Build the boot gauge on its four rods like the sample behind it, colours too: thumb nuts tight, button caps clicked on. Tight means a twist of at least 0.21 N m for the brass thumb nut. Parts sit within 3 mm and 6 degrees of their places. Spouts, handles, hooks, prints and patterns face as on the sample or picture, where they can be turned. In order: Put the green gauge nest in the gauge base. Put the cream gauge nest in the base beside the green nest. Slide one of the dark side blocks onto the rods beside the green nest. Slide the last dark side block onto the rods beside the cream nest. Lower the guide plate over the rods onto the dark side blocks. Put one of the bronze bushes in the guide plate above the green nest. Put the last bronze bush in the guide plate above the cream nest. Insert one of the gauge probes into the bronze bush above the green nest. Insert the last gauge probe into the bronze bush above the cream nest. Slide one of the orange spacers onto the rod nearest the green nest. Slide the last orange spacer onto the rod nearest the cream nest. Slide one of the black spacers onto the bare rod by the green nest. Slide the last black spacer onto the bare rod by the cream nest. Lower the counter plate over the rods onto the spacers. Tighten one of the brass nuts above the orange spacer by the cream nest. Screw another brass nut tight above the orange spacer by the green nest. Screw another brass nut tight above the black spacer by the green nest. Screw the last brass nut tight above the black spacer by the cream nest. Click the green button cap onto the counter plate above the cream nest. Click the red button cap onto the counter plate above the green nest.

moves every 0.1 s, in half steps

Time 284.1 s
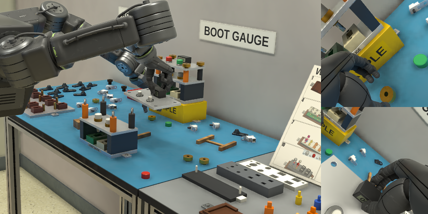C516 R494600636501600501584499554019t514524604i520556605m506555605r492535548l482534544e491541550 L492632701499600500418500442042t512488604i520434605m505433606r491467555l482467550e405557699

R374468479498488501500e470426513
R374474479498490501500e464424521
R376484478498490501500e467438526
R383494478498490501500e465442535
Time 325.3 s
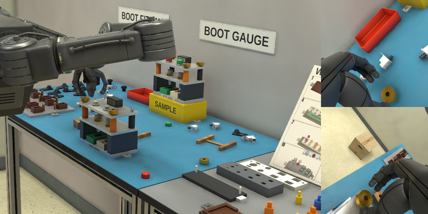C516 R442604639501600499414501550034t512516605i520562605m506563605r492534556l482533550e493551561 L437632753500600500418500442042t512488604i519434605m505433605r492466555l482467550e352562714

R498498497501390502500
R496498498501392502500e480514581
R497500499501392502500e471480584
R499504498500392500500e460448586
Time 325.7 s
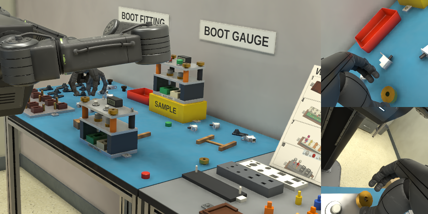C516 R442604639500600500400500491034t512516605i520562605m506563605r492534556l482533550e490556573 L437632753500600500418500442042t512488604i519434605m505433605r492466555l482467550e352562714

R499506498500398500500e443412589
R499504498500426500500e450420564
hold
hold
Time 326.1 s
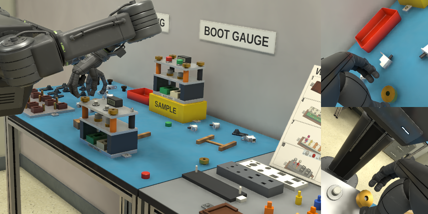C516 R442605639500600500412500453034t512516605i520562605m506563605r492534556l482533550e483544584 L437632753500600500418500442042t512488604i519434605m505433605r492466555l482467550e352562714

hold
hold
hold
R499506498
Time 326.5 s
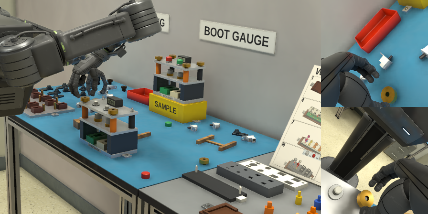C516 R442605639500600500412500452034t512516605i520562605m506563605r492534556l482533550e483543585 L437632753500600500418500442042t512488604i519434605m505433605r492466555l482467550e352562714

R498514497t500503500i500497500m500498500
R500518496t500506500i500495500m500496500
R500518496m500496500
R501512497t500505500i500495500m500496500
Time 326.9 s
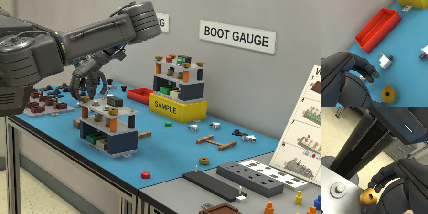C516 R442608639500600500412500452026t512520605i520558605m506559605r492534556l482533550e483545585 L437632753500600500418500442042t512488604i519434605m505433605r492466555l482467550e352562714

Rt500500499i500495500m500496500
Rt500499500i501500500m500496500
Rm500495500
Rt501512498i499494499m499497499r500500499l500500499
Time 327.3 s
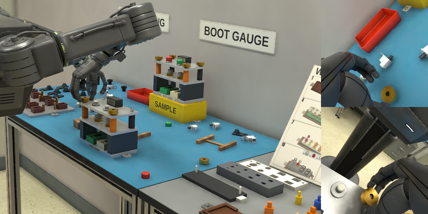C516 R442608639500600500412500452025t512519605i521557605m506556605r492534556l482533550e483545585 L437632753500600500418500442042t512488604i519434605m505433605r492466555l482467550e352562714

R501500497500504500500t502523493i498489497m499492496r500500497l500500498
R501500497502530499500t502519495m499493497l501500498e508492482
R498500497502560499500t502519494m500492497l501500498
R498500497502582499500t503520494i498489497m500491497r500500498l501500498
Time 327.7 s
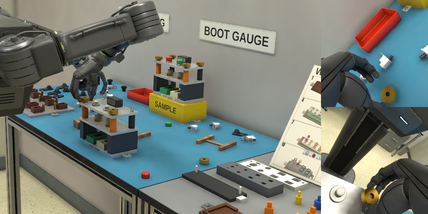C516 R442608639501600500404501471021t511522604i520556605m505555605r492534553l483533548e484544582 L437632753500600500418500442042t512488604i519434605m505433605r492466555l482467550e352562714

R500500496501592502500t503521493i498488496m500491496r500500498l500500498
R501500497501594502500t503520494i499489497m500492497r500500498l500500498
R499498498501594502500t504523492i499488496m500490496r500500498l500500498
R499498498500594500500t505526491i498487496m499489496r500500498e512478437
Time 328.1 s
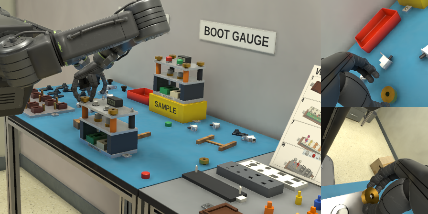C516 R442608639501600500403501523021t511522604i521555605m506555605r492534550l482533545e488541571 L437632753500600500418500442042t512488604i519434605m505433605r492466555l482467550e352562714

R498498497501594502500t505528489i497485495m499488495r500500498l500500498
R498500497501594502500r500501498l500501498
R498500497501594502500e455398482
R496500498500594500500t506528489
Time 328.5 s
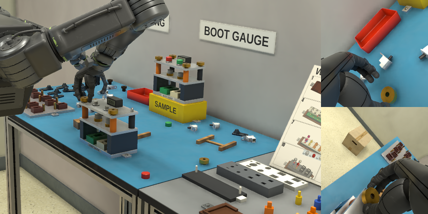C516 R442609639500600500429500570021t510522604i520555605m505555604r492534548l482534543e486532564 L437632753500600500418500442042t512488604i519434605m505433605r492466555l482467550e352562714

R496498498500594500500
R496498498500594500500r499501499l500501500
R498498497500596500500e303366583
R499498498502596499500
